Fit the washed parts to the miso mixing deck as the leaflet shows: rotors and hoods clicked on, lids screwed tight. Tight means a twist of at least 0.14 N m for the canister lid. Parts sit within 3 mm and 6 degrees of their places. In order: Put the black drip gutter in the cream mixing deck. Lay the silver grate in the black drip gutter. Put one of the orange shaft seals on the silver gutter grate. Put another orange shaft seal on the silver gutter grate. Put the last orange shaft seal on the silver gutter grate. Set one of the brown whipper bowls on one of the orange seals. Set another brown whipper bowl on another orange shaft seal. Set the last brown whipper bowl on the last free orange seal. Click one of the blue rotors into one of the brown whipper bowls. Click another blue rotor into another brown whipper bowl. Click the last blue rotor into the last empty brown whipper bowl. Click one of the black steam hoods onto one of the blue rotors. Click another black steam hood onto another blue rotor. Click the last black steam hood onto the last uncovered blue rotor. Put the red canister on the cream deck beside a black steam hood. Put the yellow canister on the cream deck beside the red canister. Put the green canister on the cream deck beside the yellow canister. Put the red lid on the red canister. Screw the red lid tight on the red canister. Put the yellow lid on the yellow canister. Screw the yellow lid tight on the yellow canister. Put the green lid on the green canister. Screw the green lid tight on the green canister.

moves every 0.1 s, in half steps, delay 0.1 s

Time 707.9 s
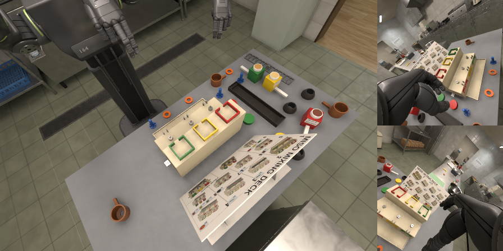C562 R455568352500600500558500419081t513489603i520589604m505589605r492534556l482533550e368522341 L516607409491599495492505600022t513478604i520443606m505443605r492466556l482467550e488566503

B544548508
B545549508
B545549508
B544547508
B542544507
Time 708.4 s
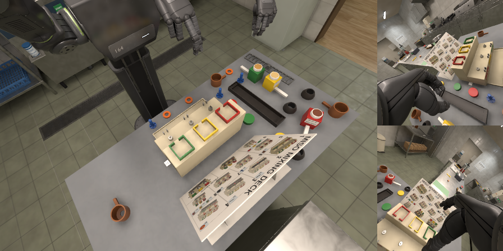C562 R493568351500600500561500421081t513489603i520589604m505589605r492534556l482533550e405522337 L552607409491599494489505599022t513478604i520443606m505443605r492466556l482467550e520565502

B538540506
B532535505
B526528505
B519520504
B512512502
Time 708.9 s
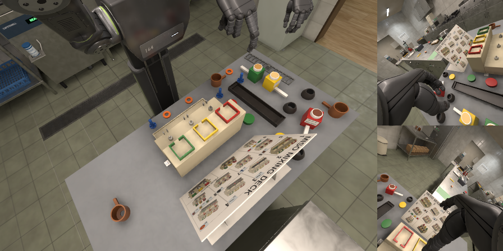C562 R519568350500600500562500422081t513489603i520589604m505589605r492534556l482533550e434522334 L577607409491599494487505599022t513478604i520443606m505443605r492466556l482467550e546565502

hold
hold
hold
hold
hold
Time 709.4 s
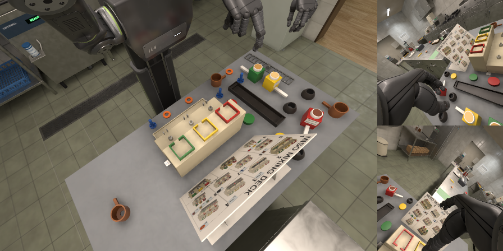C562 R522567349500600500563500422081t513489603i520589604m505589605r492534556l482533550e439522334 L580606409492599494487505599022t513478604i520443606m505443605r492466556l482467550e550565502

hold
hold
hold
hold
hold
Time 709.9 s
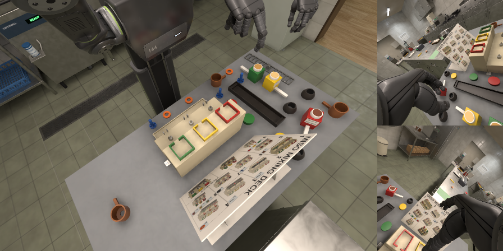C562 R523567349500600500563500422081t513489603i520589604m505589605r492534556l482533550e439522334 L580607409492599494487505599022t513478604i520443606m505443605r492466556l482467550e550565502

hold
L497502499500502500500
L493516495498508501500
L487540487499518503500
L478580473496536506500
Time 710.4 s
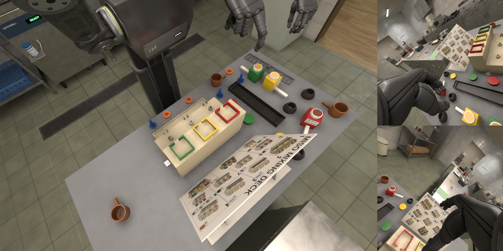C562 R523567350500600500563500422081t513489603i520589604m505589605r492534556l482533550e439522334 L580608409491599494489505599022t513478604i520443606m505443605r492466556l482467550e550566502

L471618459496554509500
L463646449495568512500
L459660445496574513500
L456668444497576513500
L455668442497578513500
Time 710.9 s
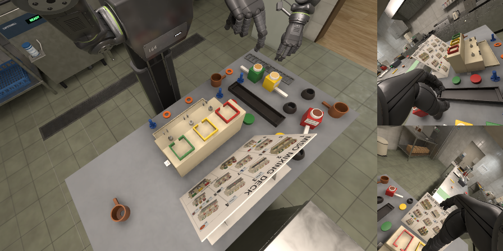C562 R523567349500600500563500422081t513489603i520589604m505589605r492534556l482533550e439522334 L574634400481598497530509595022t513478604i520443606m505443605r492466556l482467550e561578491

L454664443500576513500
L457654445502572513500
L462624456503558510500
L472590467501542506500e504564409
L482550482501524502500e500532446
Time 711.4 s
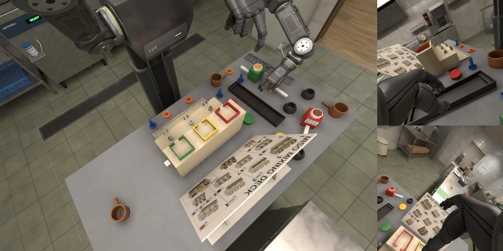C562 R523567349500600500563500422081t513489603i520589604m505589605r492534556l482533550e439522334 L566666389472596509571514569022t513478604i520443606m505443605r492466556l482467550e569603466

hold
hold
hold
hold
hold
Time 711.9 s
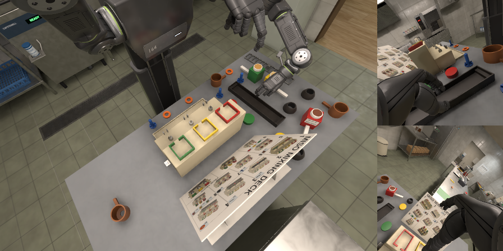C562 R523567350500600500563500422081t513489603i520589604m505589605r492534556l482533550e439522334 L565670388473596511576514564022t513478604i520443606m505443605r492466556l482467550e569607459

hold
hold
L496496502
hold
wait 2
L498510492t500497500i500504500m500503500
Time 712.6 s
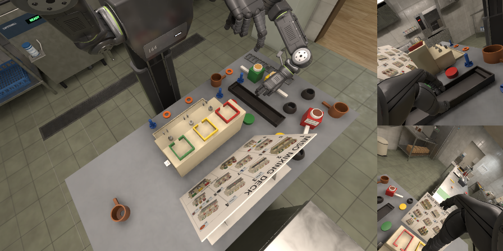C562 R523567349500600500563500422081t513489603i520589604m505589605r492534556l482533550e439522334 L565670388473596511575514564022t513478604i520443606m505443605r492466556l482467550e569606460

L502524486t500495500i500506500m500505500
L501542484500502500500i500507500m500505500
L500550487t500495500i500507500m500505500
L499546494t500496500i500507500m500505500
L499534498t500496500i500507500m500505500
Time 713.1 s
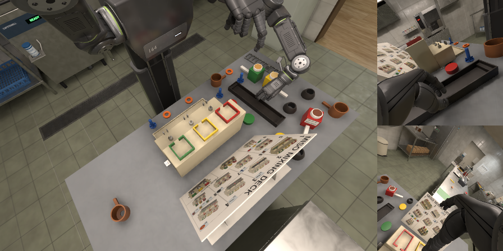C562 R523567349500600500563500422081t513489603i520589604m505589605r492534556l482533550e439522334 L565676386473596511576514564011t513473604i520450606m505449605r492466556l482467550e568610456

L497520499t500496500i500506499m500506500
Lt500495500i500503499m500506500
Lt500498500i500503499m500503500
Lt501487495i498509497m500505497r500500499l500500499
Lt503475488i496515494m499510493r500500497l501500498
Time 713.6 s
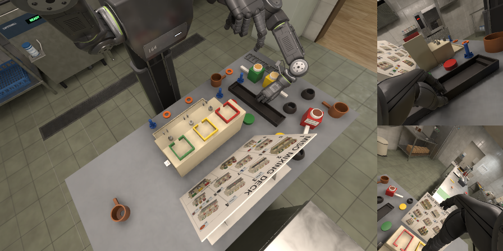C562 R523567350500600500563500422081t513489603i520589604m505589605r492534556l482533550e439522334 L565681385473596511576514563001t513469605i520456606m505456606r492466556l482467550e567612454

Lt504467480i494519490m498514490
Lt504469481m498513491l501500498
Lt505468481i495520489m498514491r500500498l501500498
R489506496t500505501i500492501m500494500 L496490502i494520490r500500498
R479520486t500511501i500486501m500489500e479494499 L496476502r500500498l500500498
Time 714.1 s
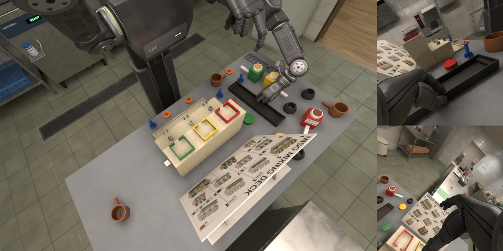C562 R523567349500600500563500422081t513489603i520589604m505589605r492534556l482533550e439522334 L565681385473596511576514564000t513467604i520457606m506457604r492467552l483467547e567613453

R459544467t500511501i500486501m500488500e455486500 L498452501
R434572444t500511500i500496500m500489500e430484495 L498426501r500500498l500500498
R412598426t500505500i500497500m500495500e419504471 L498386501
R400614416t500501500i500500499m500499500e414528449 L497338499e523422533
R395622411t500509500i500494500m500496500r500500499l500500499e415548437 L496342500r500499498l500499499e520424530
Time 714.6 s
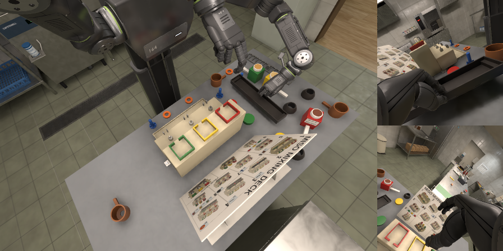C562 R513580340500600500563499422059t513504604i520575606m505575605r492534556l482533550e429520332 L565667386474596511576514563000t513467604i520458606m505457605r492467550l482467545e569608457

R395624410t500502500i500499500m500498500r500500499l501500500e414562436 L496390502
R395624411t500508500i500497500m500496500l500500499e411578433
R395624414t500498500i500501500m500501500r500500501l500500501e403606427
R396626413m500501500e392640427
R394626412e381658441 Lr499499499l500499499
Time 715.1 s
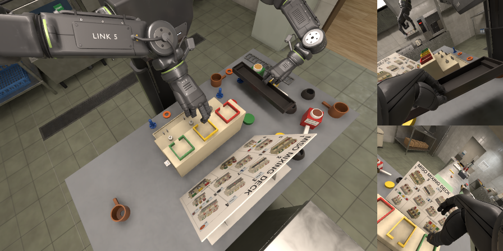C562 R492606321501600500563500422051t513508605i520572605m505572605r492533555l482533550e410534318 L565650386473596511576514563000t513467604i520458606m505457605r492466548l482466544e572598461

R395624411e375668464
R396622413e377660492
R408606423l500500499e396628512
R427582443e425586520
R453552463e453550517
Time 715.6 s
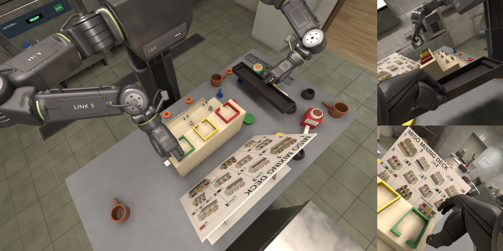C562 R472631303500600501563500422055t513506605i520573605m505573605r492534556l482533550e385566311 L565650385473596511576514563000t513467604i520458606m505457605r491465547l482465543e572598461

R475528481
hold
hold
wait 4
R499496503
hold
